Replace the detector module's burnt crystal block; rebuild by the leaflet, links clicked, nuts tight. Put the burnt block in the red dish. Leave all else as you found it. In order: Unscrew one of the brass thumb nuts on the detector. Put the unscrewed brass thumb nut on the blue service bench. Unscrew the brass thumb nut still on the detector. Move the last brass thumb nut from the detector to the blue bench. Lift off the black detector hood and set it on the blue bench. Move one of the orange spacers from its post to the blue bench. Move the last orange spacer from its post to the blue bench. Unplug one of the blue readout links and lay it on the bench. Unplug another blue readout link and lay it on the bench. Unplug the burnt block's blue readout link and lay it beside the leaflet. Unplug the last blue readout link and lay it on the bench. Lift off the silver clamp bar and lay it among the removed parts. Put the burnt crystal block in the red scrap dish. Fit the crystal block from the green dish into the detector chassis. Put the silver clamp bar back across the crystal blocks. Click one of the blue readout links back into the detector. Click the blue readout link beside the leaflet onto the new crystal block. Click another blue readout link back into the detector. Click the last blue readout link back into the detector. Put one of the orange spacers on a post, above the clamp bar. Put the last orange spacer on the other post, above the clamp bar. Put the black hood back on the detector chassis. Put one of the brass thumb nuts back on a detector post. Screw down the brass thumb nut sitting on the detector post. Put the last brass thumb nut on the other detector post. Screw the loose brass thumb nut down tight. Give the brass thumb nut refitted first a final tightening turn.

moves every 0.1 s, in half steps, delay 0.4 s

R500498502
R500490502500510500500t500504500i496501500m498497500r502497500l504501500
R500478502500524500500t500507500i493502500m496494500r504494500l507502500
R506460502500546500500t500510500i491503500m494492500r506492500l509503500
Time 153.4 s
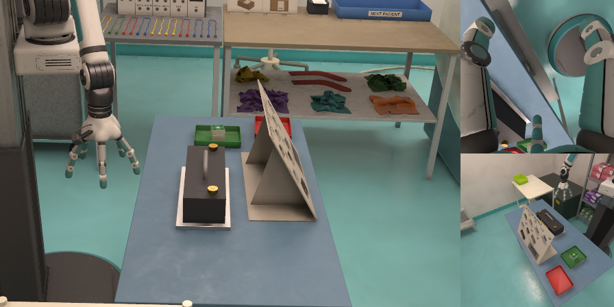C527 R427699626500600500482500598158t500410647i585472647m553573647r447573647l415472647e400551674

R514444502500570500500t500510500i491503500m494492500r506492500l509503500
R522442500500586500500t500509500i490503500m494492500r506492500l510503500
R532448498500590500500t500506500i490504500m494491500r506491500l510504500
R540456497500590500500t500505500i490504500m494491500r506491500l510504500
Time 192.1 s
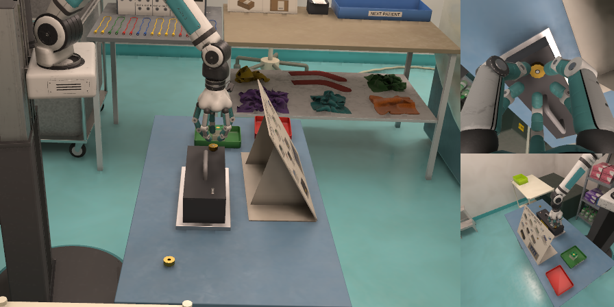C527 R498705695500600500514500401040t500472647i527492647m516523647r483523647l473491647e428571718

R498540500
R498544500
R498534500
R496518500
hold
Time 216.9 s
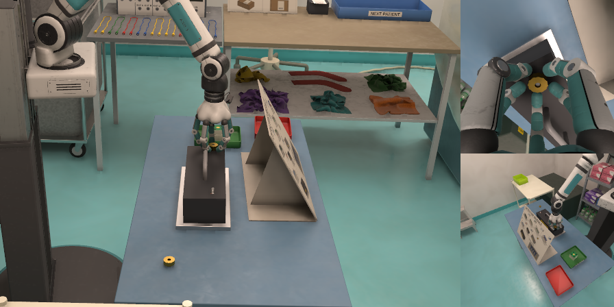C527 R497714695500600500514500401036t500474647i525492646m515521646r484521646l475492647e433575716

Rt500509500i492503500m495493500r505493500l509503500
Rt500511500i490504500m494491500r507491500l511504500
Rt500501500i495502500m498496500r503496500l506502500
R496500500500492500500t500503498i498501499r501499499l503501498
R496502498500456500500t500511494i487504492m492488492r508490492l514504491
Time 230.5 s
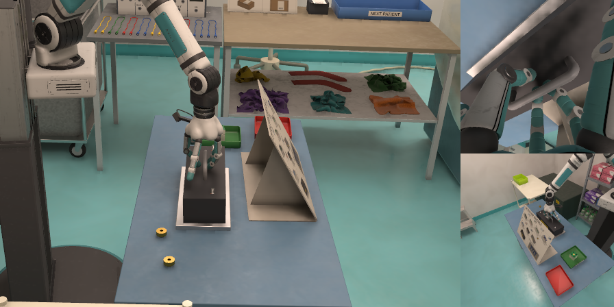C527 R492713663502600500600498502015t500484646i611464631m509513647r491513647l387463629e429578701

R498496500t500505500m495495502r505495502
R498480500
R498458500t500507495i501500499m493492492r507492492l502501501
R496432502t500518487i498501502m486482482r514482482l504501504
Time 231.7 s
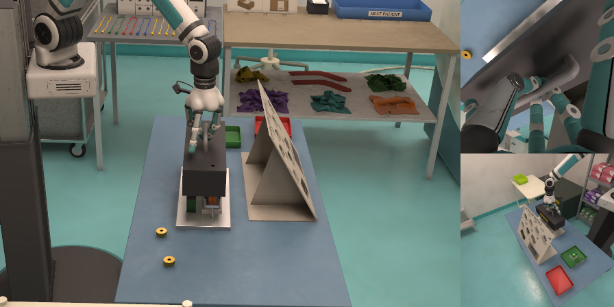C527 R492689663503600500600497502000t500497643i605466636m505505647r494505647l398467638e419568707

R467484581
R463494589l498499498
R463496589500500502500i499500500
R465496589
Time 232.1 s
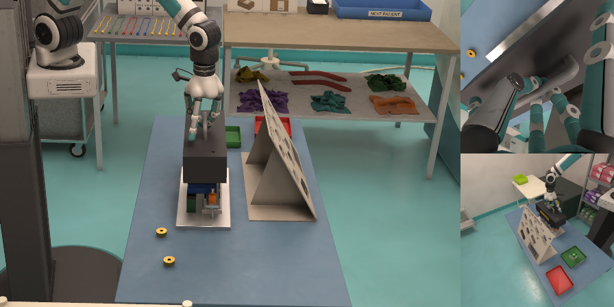C527 R490682666502600500600498502000t500497643i601468640m506505647r494505647l401468641e415565711

R463496589
R463496587i496501502
R463496587i494502503
R463496587i494502503
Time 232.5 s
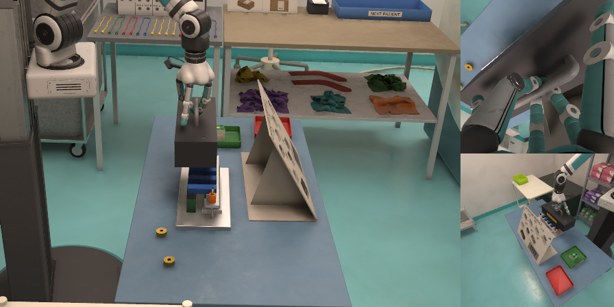C527 R483681685502600499600498502000t500497643i600468640m506505647r494505647l405469643e407559720

R463496587502500502500i495502503
R465498587i495502502
R465500587
R465506587
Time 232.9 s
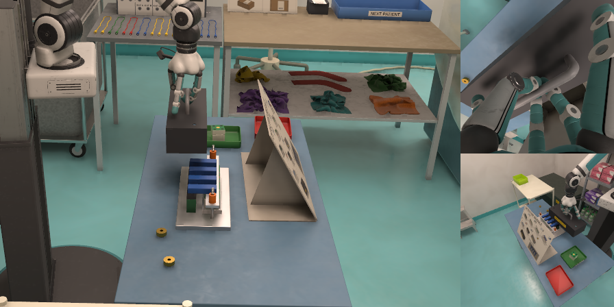C527 R476681705502600499600498502000t500497643i596469642m506505647r494505647l405469643e398555728

R465514585
R467526581
R469538575
R473552564
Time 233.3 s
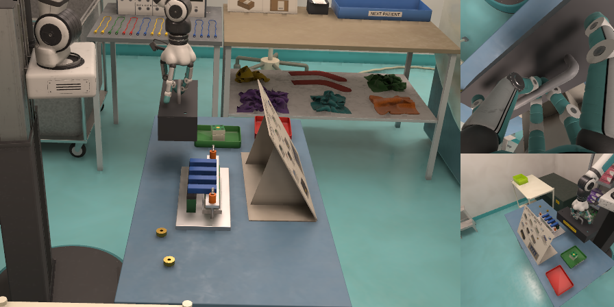C527 R468681724501600499600499502000t500497643i589471645m506505647r494505647l405469643e390553733

R479564554
R485574536502500502500
R490574518
R496556506
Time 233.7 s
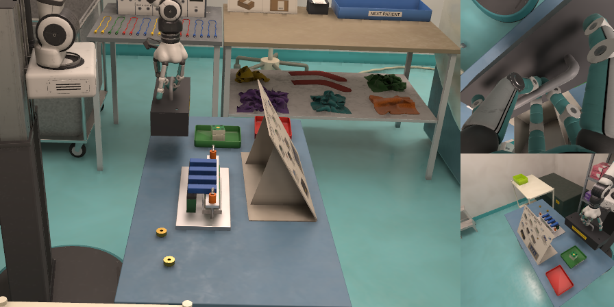C527 R461687743501600499600499502000t500497643i589471645m506505647r494505647l405469643e388553736

R498532500
R498512498
hold
hold
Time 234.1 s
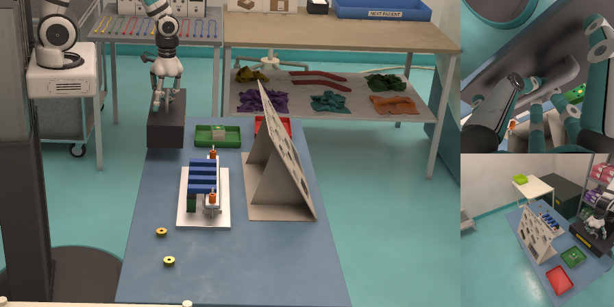C527 R457703752500600499600500502000t500497643i589471645m506505647r494505647l405469643e402556740

hold
hold
hold
hold
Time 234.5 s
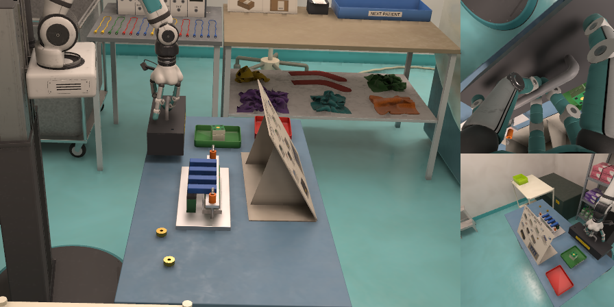C527 R457708752500600500600500502000t500497643i589471645m506505647r494505647l405469643e406558741

hold
R500512498
R500526498500502500500
R500532498
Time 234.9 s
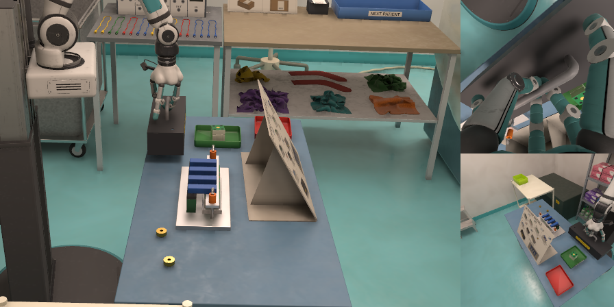C527 R457708752500600500600500502000t500497643i589471645m506505647r494505647l405469643e406558741

R500530500500502498500
R500524498
R498516498
R498506498
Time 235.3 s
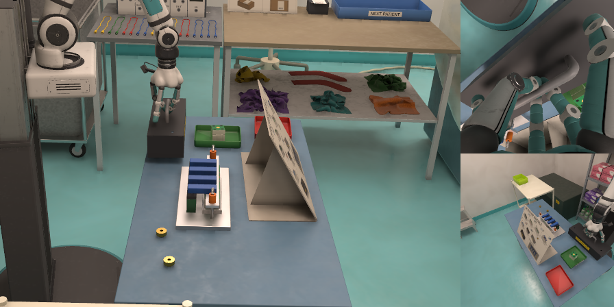C527 R457711752500600500600500501000t500497643i589471645m506505647r494505647l405469643e410559742

hold
R498500498
hold
Rt500524479m481477476r519477476l496498497
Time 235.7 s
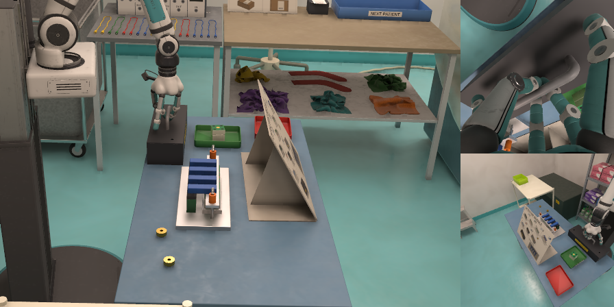C527 R458717752500600500600500500000t500497643i589471645m506505647r494505647l405469643e416562743

Rt500514487i506498497m487485484r513485484
Rt500494498i515495491m499502495r501502495l490497493
Rt500478503i519493488m508515499r492515499l485495489
Rt500478505i517494489m509516501r491516501l485496489
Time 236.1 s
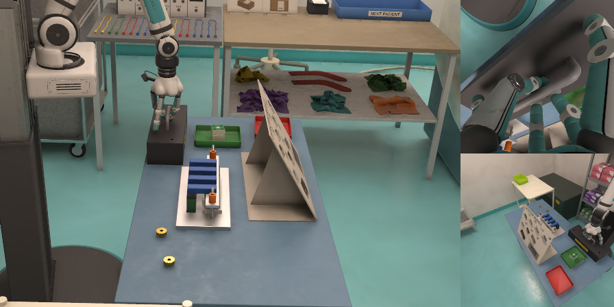C527 R458718752500600500600500501000t500498643i589471645m506505647r494505647l405469643e416562743

Ri511496492l490497492
Ri506498495
Rl496499496
Rt500499500l497499497
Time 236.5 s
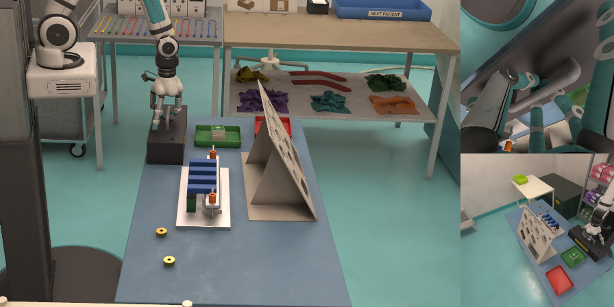C527 R458718752500600500600500501012t500485644i604466636m509511644r491511644l397466638e416562743

Ri501500499l497499497
R498496498
R498478498l496499496
R498460498
R498446498
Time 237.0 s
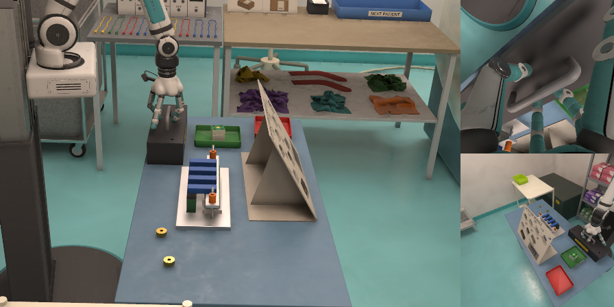C527 R458718752500600500600500501036t500474647i611464630m515521647r485521647l390465632e416562743

R502442492500498502500
R525460458500490502500l497498497
R553484423500480500500
R564496407500474500500l497499497
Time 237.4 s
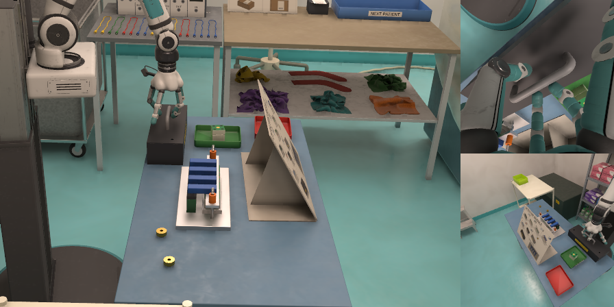C527 R458713752501600500600499501036t500474647i611464631m515521647r485521647l389464631e412560742

R564500405500472500500l499500499
R562500407500470500500
R562500407498468500500
R564500405498468498500
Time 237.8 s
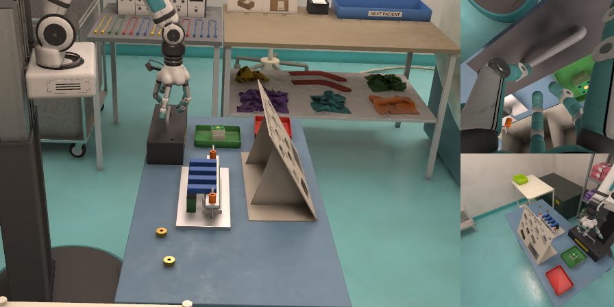C527 R465705741500600500599500511036t500474647i611464631m515521647r485521647l388463629e407558738

R562500405498470498500l498499498
R562500407498472500500
R561500411498474500500
R551512423500478498500l499500499
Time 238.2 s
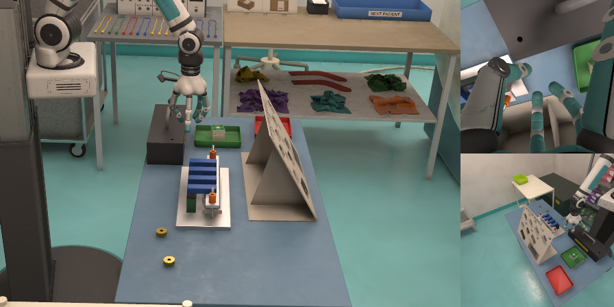C527 R480705721500600501594500534036t500474647i611464631m515521647r485521647l389464631e416562730

R537524441500482498500
R519530470
R506528492
R498514500
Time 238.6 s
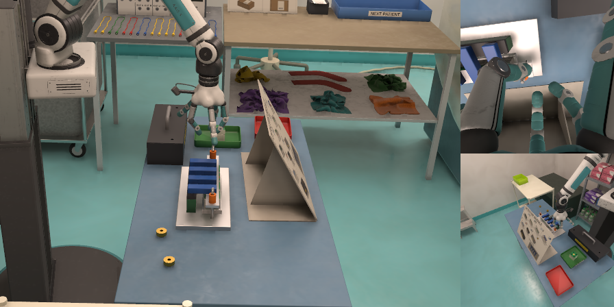C527 R494705701499600501585500553036t500474647i611464631m515521647r485521647l387463629e425568721

R498502502
hold
hold
hold
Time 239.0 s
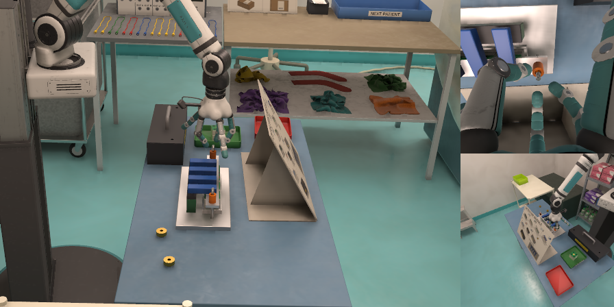C527 R498711695500600501582500558036t500474647i611464631m515521647r485521647l389464631e432574716

hold
hold
R496498502
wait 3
R498520500t500502499m499498499r501498499
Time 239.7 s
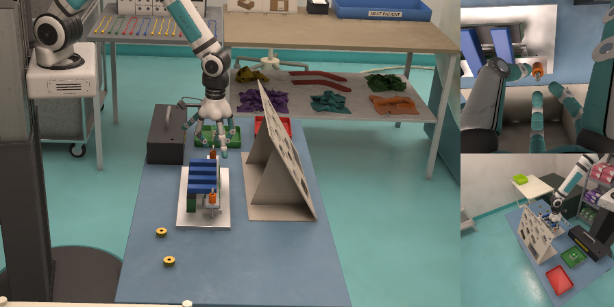C527 R498712695500600500582500558036t500474647i611464631m515521647r485521647l389464631e432574716

R498538500t500507497i500500499m496495497r503495497l501500500
R498540500t500503499i502499498m499498499r501498499l499499499
R498532500t500506498i500500499m497495498r503495498l501500500
R498516500t500509496i498501502m495493497r505493497l502501501
Rt500497502i503499497m501502502r499502502l497499497
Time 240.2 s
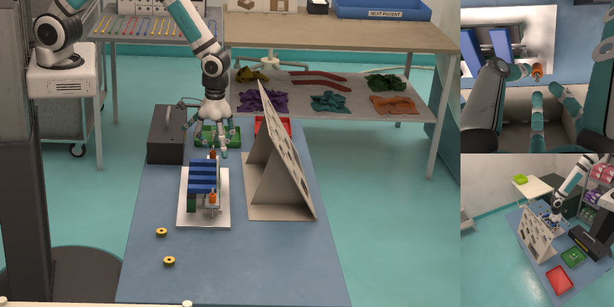C527 R497714695500600501582500558035t500474647i611464631m515521647r485521647l389464631e433575716

R498498500i504499496
Rt500492504i504499496
Rt500500501i503499497m500500501r500500501
R498498500498498500500t500505500m497496500r503496500
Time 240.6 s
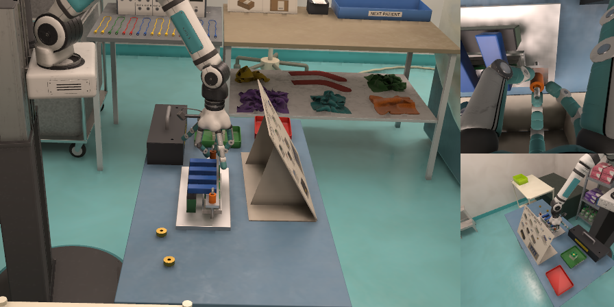C527 R497721695500600501582500558022t500482644i609465633m511516644r488516644l391464633e436579715

Rt500509500m495493500r505493500
R498498500500500500500t500506500m497495500r505493500
Rt500506500m497495500
Rt500502499m499499499r501498499
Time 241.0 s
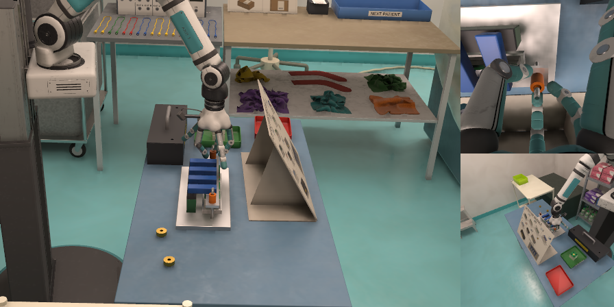C527 R497721695500600501582500558031t500476647i609465633m514519647r486519647l387463629e436579715

Rt500505497i502499498m497497497r502497497l502501502
Rt500506496i499500501m497496496r503495496l506502505
R498496500t500505497i497501503m498497498r503496497
R498480500i496501503l506502505
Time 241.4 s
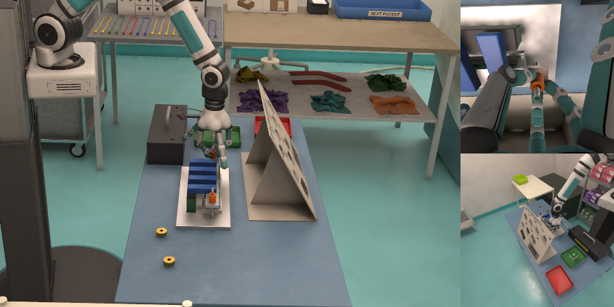C527 R497721695500600500581500558017t500484647i610465632m510514647r490514648l387463629e436579715

R498458500i496501503l506502505
R498436500i497501502l506502505
R494426498i496502503r502496498l506502504
R476442494i495502503m497497498
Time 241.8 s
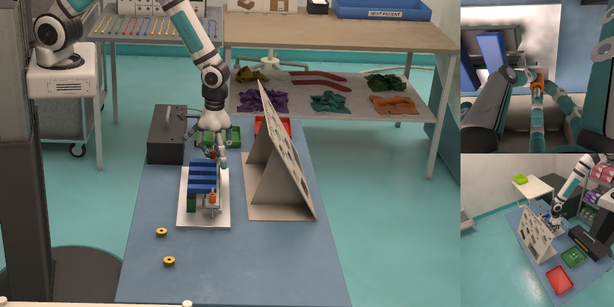C527 R497721695500600500581500558015t500485646i609465633m509513646r491513646l391464632e436579715

R452466489500502500500i495502503l503501502
R426490481500504500500i495501503l503501502
R406508478500504500500
R400524478
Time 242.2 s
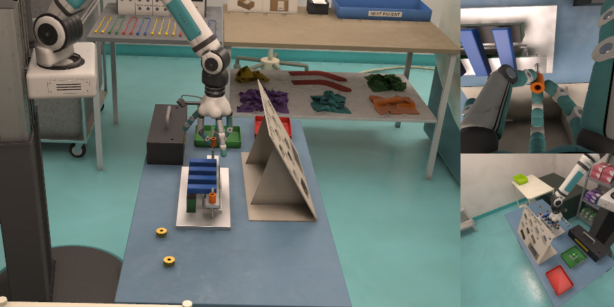C527 R497708695500600500581500558015t500485646i604466637m510513646r491513646l398467638e429572717

R406540478500504500500
R418560479
R432576483500504502500
R452586489500504502500i498501501l501501501
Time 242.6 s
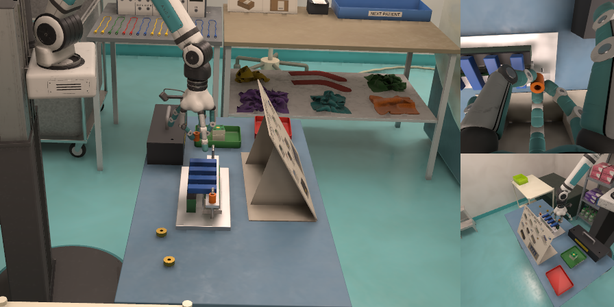C527 R482705691500600500583500556015t500485646i598468640m510513646r491513646l402468641e420566717

R468588495500504500500t500505497i497501502m497496498r503495497l503501501
R482576496t500506497i496502502m496496498l503501502
R490556498498502500500i495502503l504501502
R496534500i495502502l504501502
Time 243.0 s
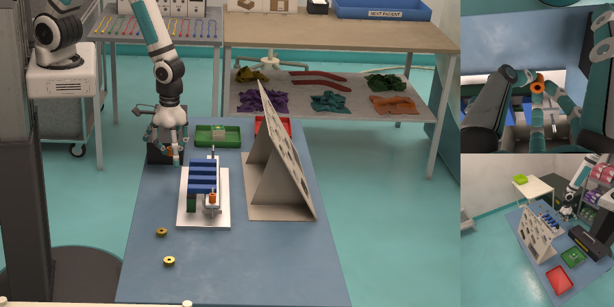C527 R464718687500600500584500554015t500485646i597468641m509513646r491513646l403468641e419567711

R498520502t500505498m497497498r503496498
R498508500t500504498i501500500m498498498r502497498l500500499
Ri504499498l497499499
Rt500505498m497497498r503496498l497499498
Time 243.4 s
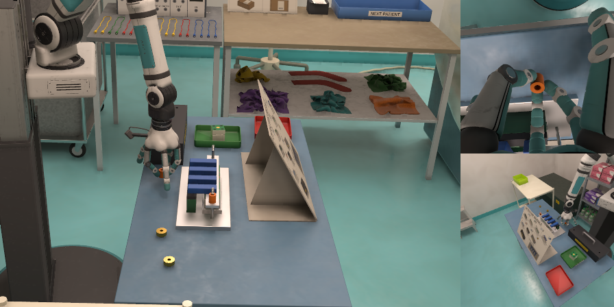C527 R459734686500600500585500553015t500485646i594470643m509513646r491513646l405469643e429577704

Rt500504498i503499498m498497499l497499499
Rt500503499i502499499m498498499r502497499
Rt500501499i500500501m499499499r500499499l499500500
Rt500499500i498501501m500500499r499500500l501500501
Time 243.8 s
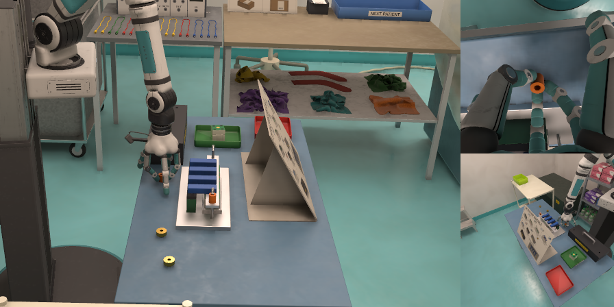C527 R459738686500600500585500552015t500485646i592470644m509513646r491513646l408470643e431579703

Rm500501500r499501500
Rt500499500m501501500
Rt500499500m501501500r499501500
R498496500t500497500m502503500r498503500
R498478500t500493500i507497496m504506500r496505500l494498496
R498454500i513495492l488496492
R498426502i515495490l487496490
R502404496500506500500t500498500i513496491r499502500l488497491
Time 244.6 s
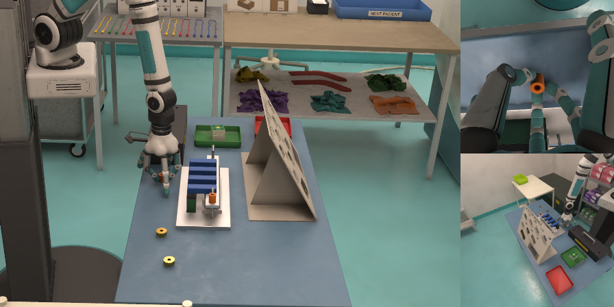C527 R459738686500600500585500552018t500483647i592470643m510514646r489514647l405469643e431579703

R521404468500532500500i508497493l493498494
R543416437502556500500i505498496l493498494
R557436419502560500500l496499496
R561456413500554502500i502500498l498499498
